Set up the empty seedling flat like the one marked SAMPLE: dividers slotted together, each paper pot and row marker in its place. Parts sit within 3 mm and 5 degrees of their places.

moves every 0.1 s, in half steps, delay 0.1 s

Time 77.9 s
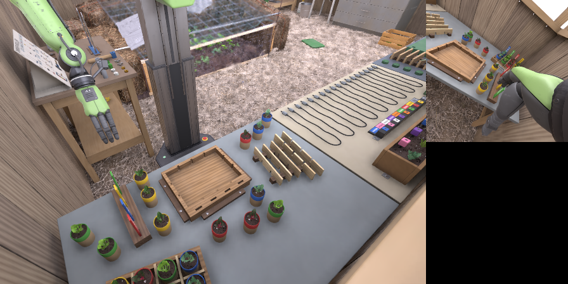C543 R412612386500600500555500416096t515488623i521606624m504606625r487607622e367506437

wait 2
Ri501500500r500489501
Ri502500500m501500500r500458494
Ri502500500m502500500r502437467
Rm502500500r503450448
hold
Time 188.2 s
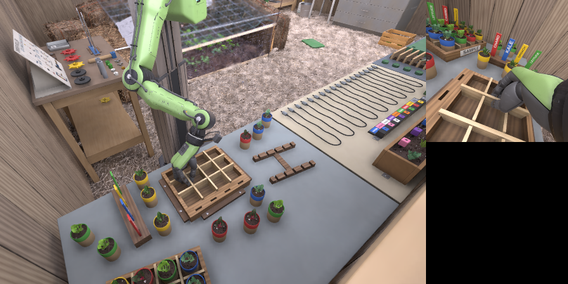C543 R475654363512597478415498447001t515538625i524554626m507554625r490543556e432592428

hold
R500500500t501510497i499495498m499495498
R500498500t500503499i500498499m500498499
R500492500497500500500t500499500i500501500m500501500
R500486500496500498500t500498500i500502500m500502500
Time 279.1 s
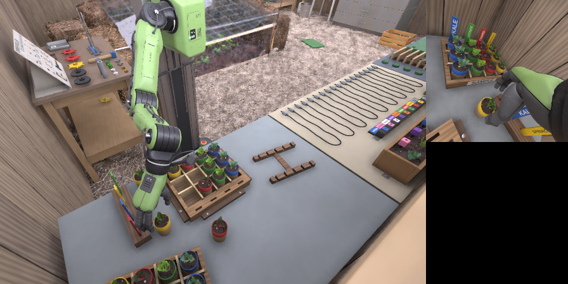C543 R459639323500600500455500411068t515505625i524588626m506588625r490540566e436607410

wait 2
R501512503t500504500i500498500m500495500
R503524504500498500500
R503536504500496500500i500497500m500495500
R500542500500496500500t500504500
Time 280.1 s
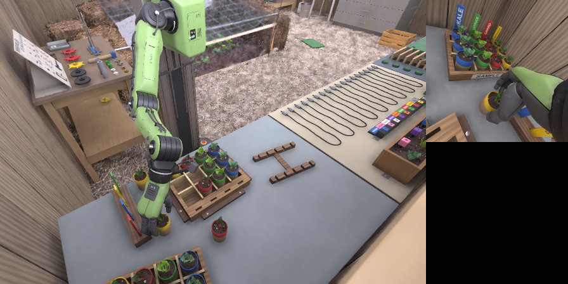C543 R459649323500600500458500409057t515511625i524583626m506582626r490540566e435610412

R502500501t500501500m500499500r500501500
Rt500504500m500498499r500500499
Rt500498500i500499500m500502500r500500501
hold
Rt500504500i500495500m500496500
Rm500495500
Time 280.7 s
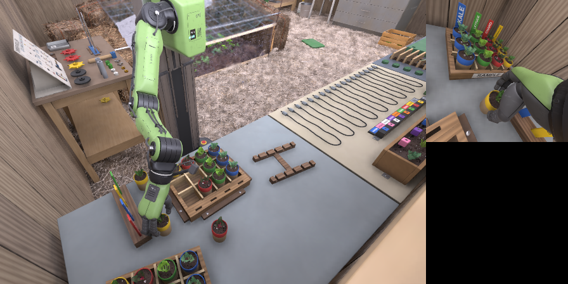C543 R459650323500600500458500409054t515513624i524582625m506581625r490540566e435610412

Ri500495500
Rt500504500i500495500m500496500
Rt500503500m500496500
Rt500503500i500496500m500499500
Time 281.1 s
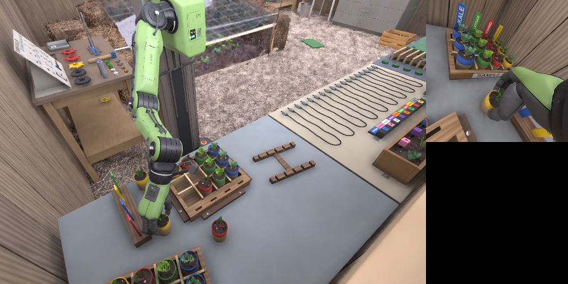C543 R459650323500600500458500409043t515518624i524576625m506576625r490540566e435610412

Rt500499500i500496500m500501500
Rt500502500i499500500m500499500
Rt500507499i500499499m500496499r500500498
Rt501509499i500498500r500500497
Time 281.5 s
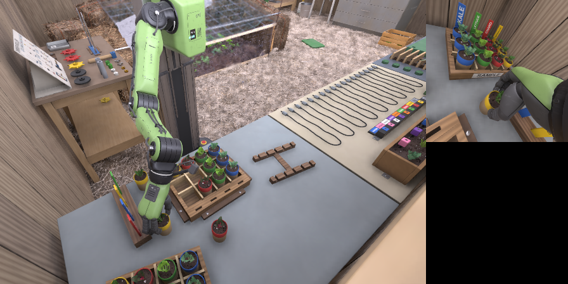C543 R459650323500600500458500409042t515517624i524573625m506575625r490540566e435610412

R500496500i500496500m500496499
R500490500500502500500r500500497
R500482500m500495499r500500497
R500476500500502500500
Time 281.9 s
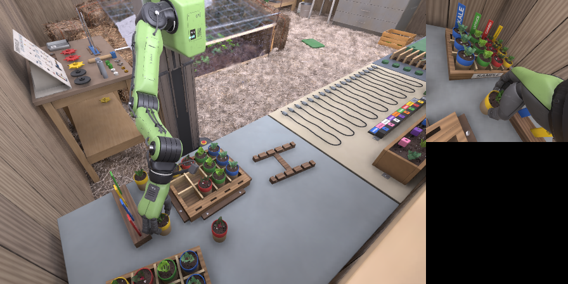C543 R459649323500600500458500409040t515519624i524574625m506575625r490540563e435610412

R498464499500504500500t500508499r500500497
R496450498500506500500
R509446512500502500500r500501497
R532456538500496500500
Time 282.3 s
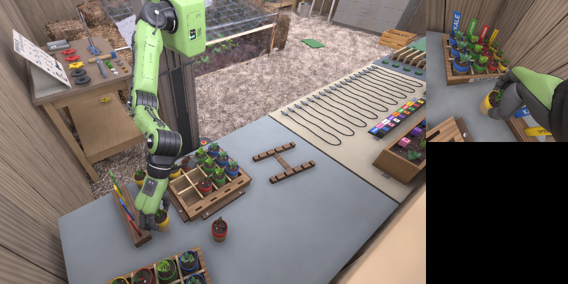C543 R459642323500600500455500411040t515519624i524574625m507574625r490540560e435608410

R554466561500488500500
R565466574500482500500r500501499
R562472574502478501500
R553486565502478501500
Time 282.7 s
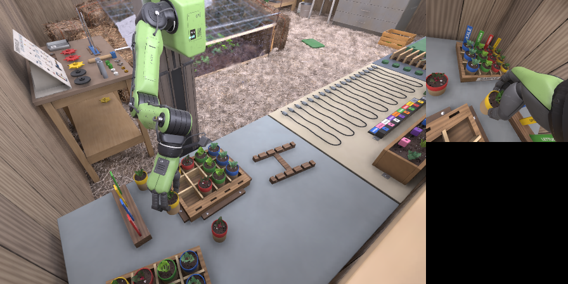C543 R469633334500600499462499408040t515519624i524574626m507574625r490542558e436612413

R541500550500482500500
R528510533501488498500
R517512518503494499500
hold
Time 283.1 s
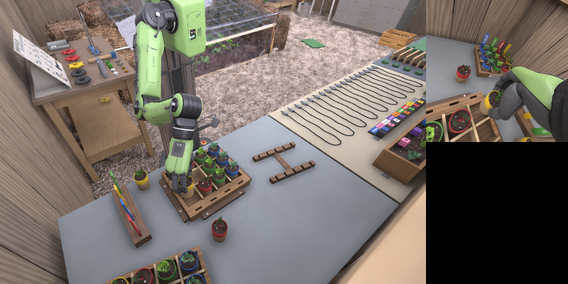C543 R477632346500600499474499403040t515519624i524574626m507574625r490542557e437617418

hold
hold
hold
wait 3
R502508501498500499500
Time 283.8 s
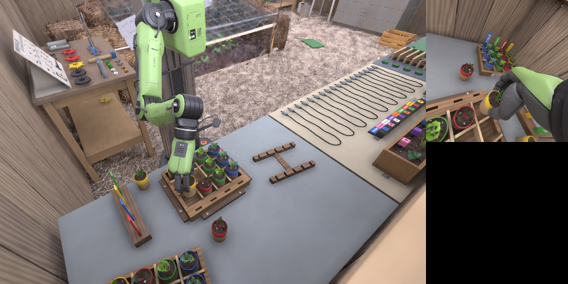C543 R478633346500600500475500403040t515519624i524574626m507574625r490542557e438617418

R502518501497500496500
R501532503
R499542502498498499500
R500542500500496500500
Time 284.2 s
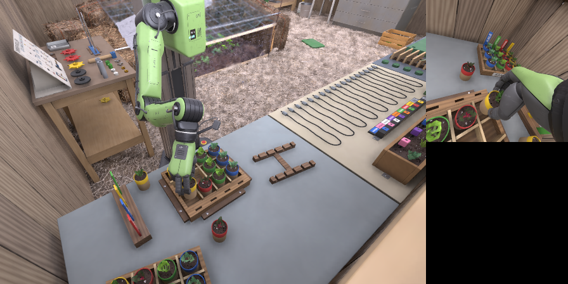C543 R478637347501600499475500403040t515519624i524574626m507574625r490542557e436619420

R500536500500496500500
R502528501500496500500
R501522503
R500516500500498500500
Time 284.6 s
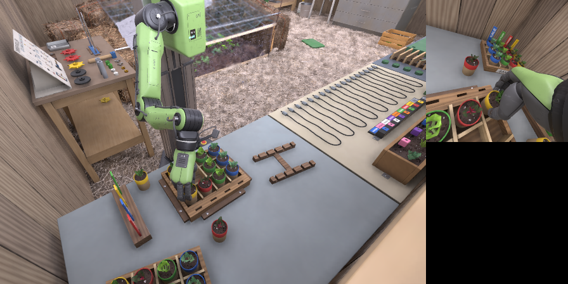C543 R478645346501600499478499402040t515519624i524574626m507574625r490542557e435622423

R500512500
hold
hold
hold
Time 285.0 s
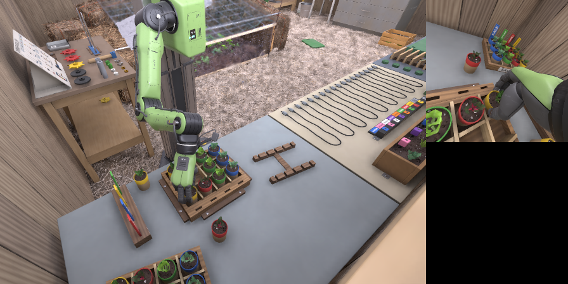C543 R478648347501600499479499402040t515519624i524574626m507574625r490542557e435622424

hold
Rt500506499m500497499
R500498500t500502500i500499500m500499500
Rt500499500i500501500m500501500
R500496500t500498500i500502500m500502500
R500492500t500497500i500504500m500503500
R502484501500502500500t500496500i500505500m500504500
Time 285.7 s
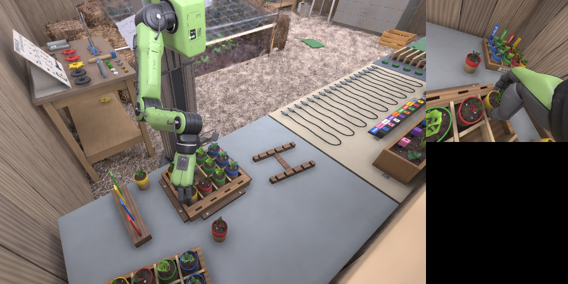C543 R478647346501600499479499402043t515517624i524575626m507576625r490542557e435622423

R502476501t500489500i500512500m500511500r500499504
R500466500500504500500t500490500i500511500m500510500r500499505
R502450496500504500500r500499506
R508440489499504497500m500503500r500499505
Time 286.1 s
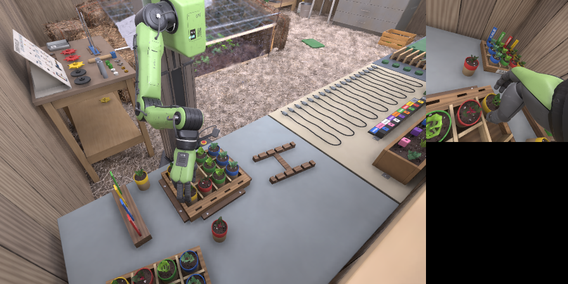C543 R478642347501600499477499403062t515508625i524586626m507585625r490541560e435621422

R528458461498500492500
R549488434498498487500r500500502
R566506415497496480500r500500501
R573512407496498478500
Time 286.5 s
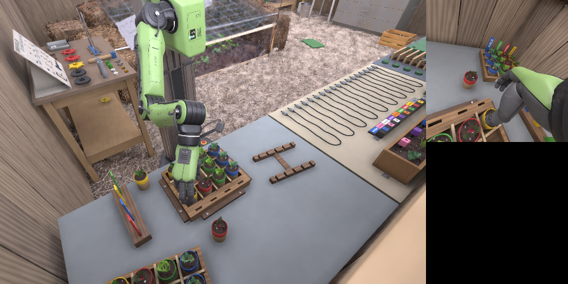C543 R484634338507600498476500403068t515505624i524588626m507588625r490540565e443615416

R565514421495500479500
R550516441493500483500
R531516460493500487500
R517514477496500491500
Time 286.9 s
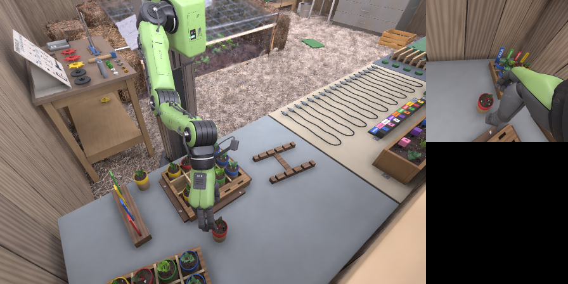C543 R499637321521598496477501403068t515505624i524588626m507588625r490540566e456605410

R507510490
hold
hold
hold
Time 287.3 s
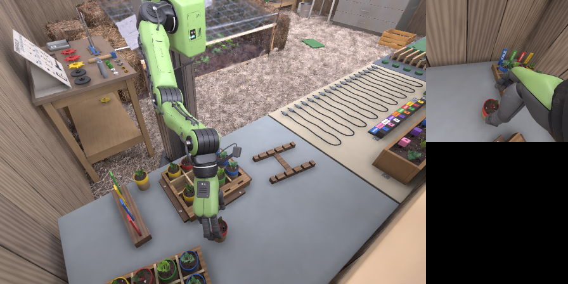C543 R501639318525597494477500403068t515505624i524588626m507588625r490540566e458603410

hold
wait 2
R499510502t500505500i500496500m500495500
R499524502
R499538502i500496500m500495500
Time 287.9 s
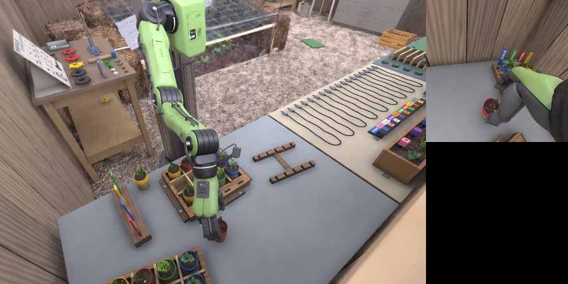C543 R501640318525597494477500403063t515508624i524586626m507586625r490540566e458603410

R500542500500498500500t500501500i499500500m500499500
R502538501t500508500i499497500m500496500r500500499
R502528501t500502500i500497500m500499500r500500501
R500514500t500506500i500496500m500496500r500500499
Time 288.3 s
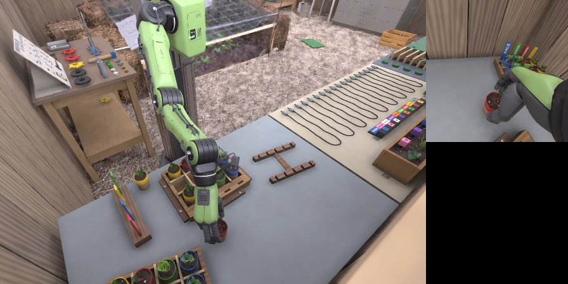C543 R501649319525597495478500402054t515513625i523583626m507582625r490540565e458605411

R500504500500500500500t500498500i501499500m500501500r500500501
hold
Ri500501500
Rt500504500i500496500m500495500
Ri500495500
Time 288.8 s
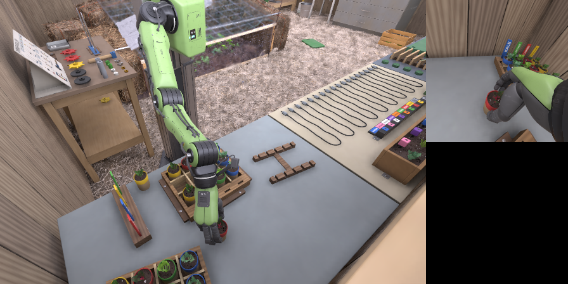C543 R501650319525597495478500402054t515513625i524582626m507582625r490540566e459605411

Rt500505500i500495500m500495500
Rt500504500i500494500m500495500
Rt500504500i500494500m500495500
Rt500504500i500494500m500495500
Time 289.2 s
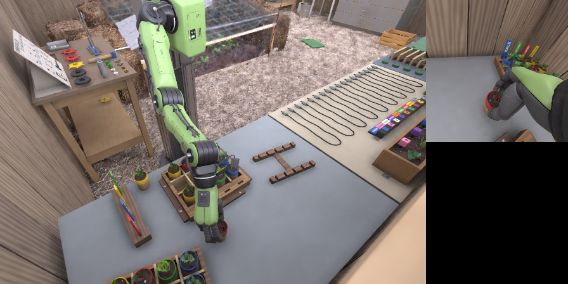C543 R501650319525597495478500402042t515518625i524575626m507575625r490540566e459605411

Rt500503499i500498499m500499499r500500499
Rt500508499i499497499m500498499r500500497
R500498500t501509498
R500492500t501509498i499496499m500496499r500500497
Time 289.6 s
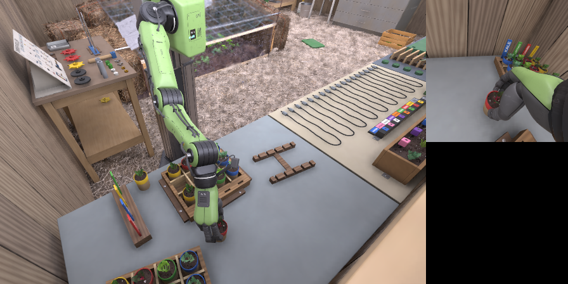C543 R501650319525597495478500402041t515518624i524573625m507574625r490540564e459605411

R500482500t501509499r500500497
R500472500
R500464500500502500500r500500497
R500460500
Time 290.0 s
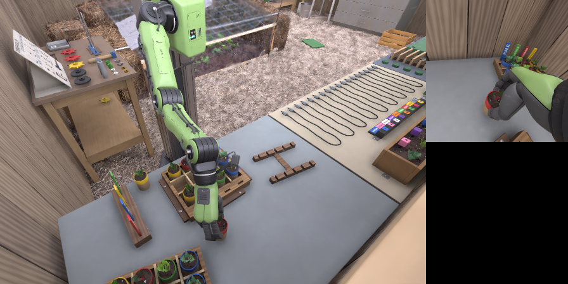C543 R501646318525597494478500402040t515519624i524574625m507574625r490540561e458605411

R500464500500502500500r500501497
R500478500
hold
Rr500501499
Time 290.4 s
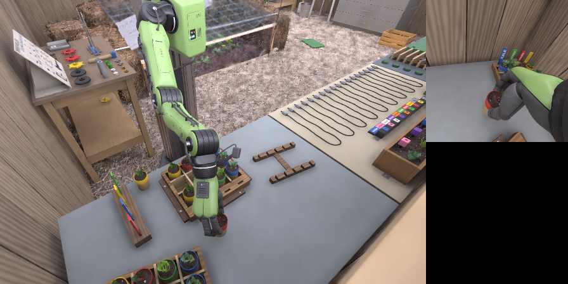C543 R501640318525597494477500403040t515519624i524574625m507574625r490541558e458603410

hold
R501498503
R501490503e499492502
R500476500e500476500
R500460500e500464500
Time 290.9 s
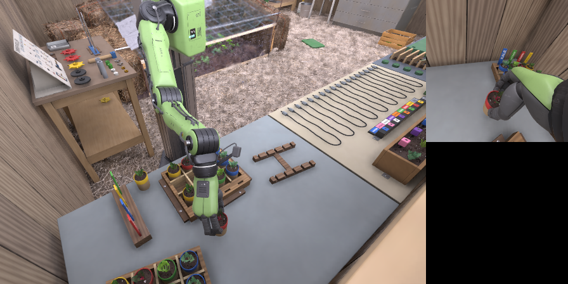C543 R501638318525597494477500403040t515519624i524574625m507574625r490542557e458603410

R499448502e498458499
R500450500e500456500
R500456500e500458500
R500460500e500460500
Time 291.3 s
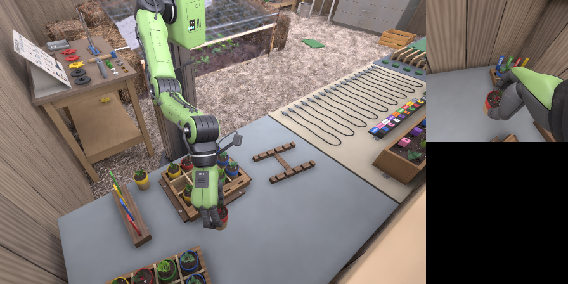C543 R501628318525597494477500403040t515519624i524574625m507574625r490542557e458594410

R502462501e499462502
R502464501e499462502
R500474500e499466502
Re499480502
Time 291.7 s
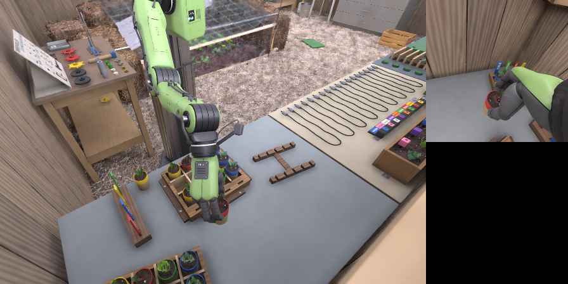C543 R501620318525597494477500403040t515519624i524574625m507574625r490542557e458585410

hold
hold
hold
hold
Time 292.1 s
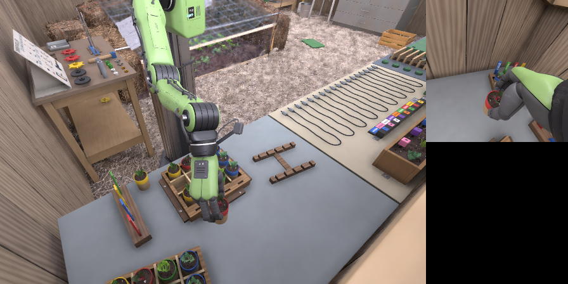C543 R501620318525597494477500403040t515519624i524574625m507574625r490542557e458583410

R497496510
R491496520501502503500
R483498536503504504500
R476498553501508503500
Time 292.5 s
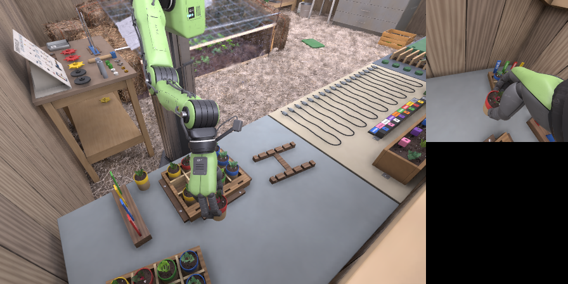C543 R500619321524597494476500403040t515519624i524574625m507574625r490542557e457585411

R468498572502512501500
R460496587502516501500
R452498601500516500500
R449502611500514500500
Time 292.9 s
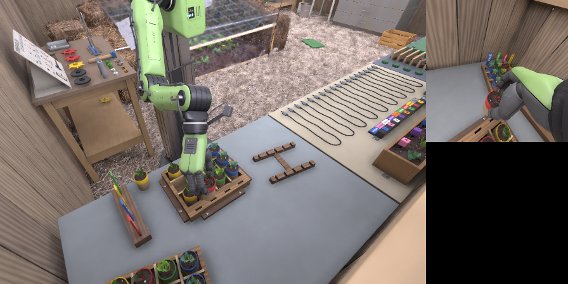C543 R492619338523597492467500406040t515519624i524574625m507574625r490542557e446596418

R453512613499510502500
R459526605
R475546584502496501500
R490558556502490501500
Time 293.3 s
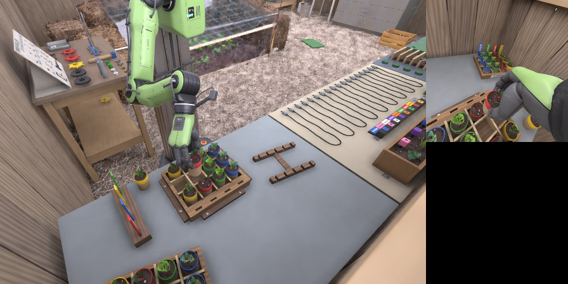C543 R481623361522597490462499408040t515519624i524574625m507574625r490542557e429606430

R502552530503490499500
R507538513503494499500
R506520506
hold
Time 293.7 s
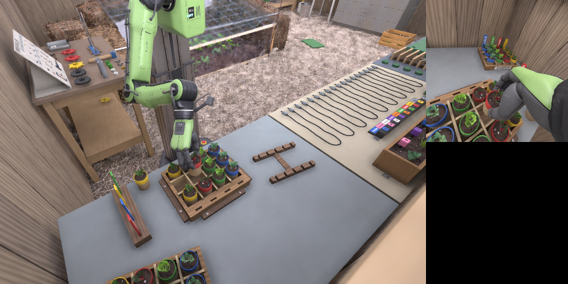C543 R481632367523597493467500406040t515519624i524574625m507574625r490542557e423610438

hold
R502500501500500500500
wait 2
R500498500
hold
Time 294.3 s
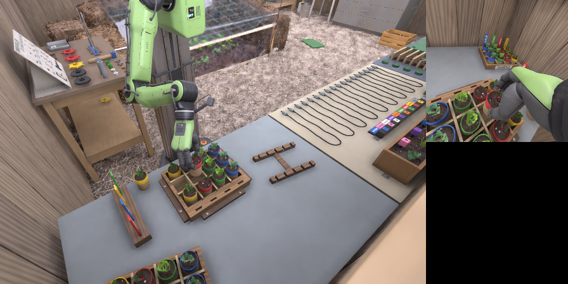C543 R482633367523597493467501405040t515519624i524574625m507574625r490542557e423611438

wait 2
R501508498500498500500
R499520497502496501500
R498532499502494501500
R500540500500494500500
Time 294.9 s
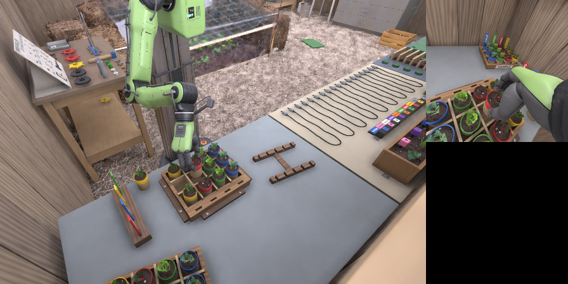C543 R482635367522597493469501405040t515519624i524574625m507574625r490542557e423611439

R500540500500492500500
R500536500500494500500
R500530500500494500500
R499524502
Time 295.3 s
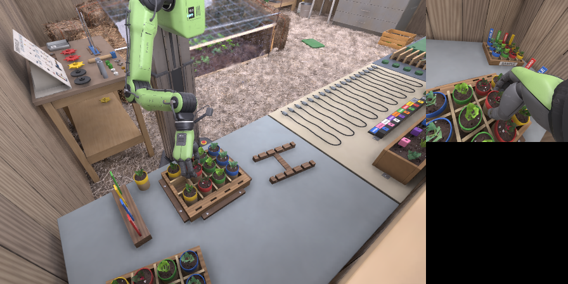C543 R482643366522597495473501404040t515519624i524574625m507574625r490542557e422612441

R501516503500498500500
R502512501498498499500
hold
R500500500500500500500
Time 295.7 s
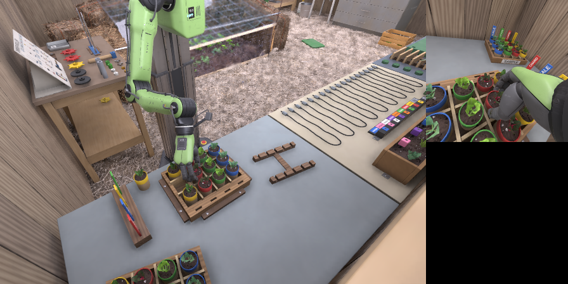C543 R482648367523597495476501403040t515519624i524574625m507574625r490542557e422613443

hold
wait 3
Rt500504499i500498500m499498499
R500498500t501500500i500499500m500499500
Rt500499500i500502500m500502500
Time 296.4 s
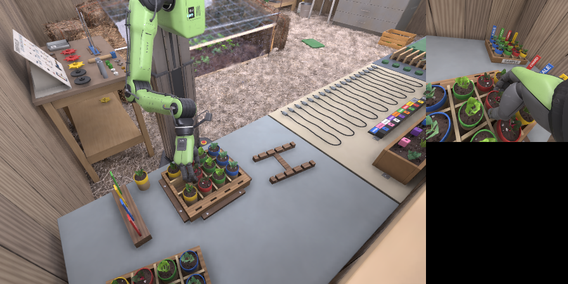C543 R482648367523597495476501403040t515519624i524574625m507574625r490542557e422613443

R500496500t500498500i500503500m501503500
R500492500t500497500i500504500m500504500
R500488500500502500500t500492500i500508500m500508500r500499502
R500484500500504500500t500489500i500511500m500511500r500499505
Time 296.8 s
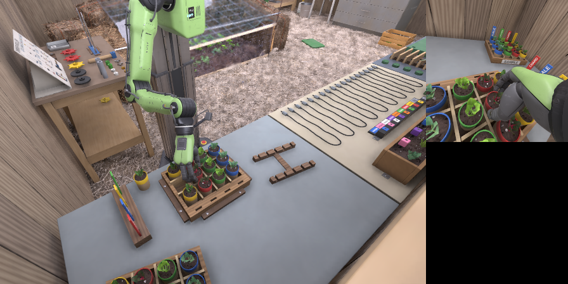C543 R482647366523597495476501403046t515516624i524577625m507577625r490542557e422613443

R499480502500504500500i500509500m500509500r500499505
R501472503500504500500r500499506
R502466501500506500500
R500468500500506500500
